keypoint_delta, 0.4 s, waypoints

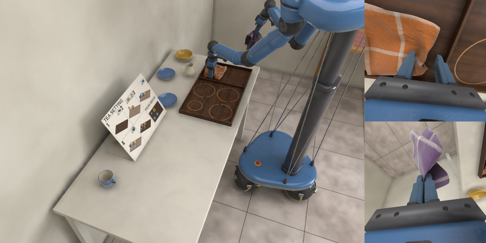R 520 1103 1981, -22 96 18, -59 2 -81, 7. L 183 1270 1703, 0 100 0, -36 0 -93, 44. Base. Camera 1306, -1 72 70, 100 2 0

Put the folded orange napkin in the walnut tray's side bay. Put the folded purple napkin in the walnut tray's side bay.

R493500492499500496505500504 L500492499500500502500500502 B500499500
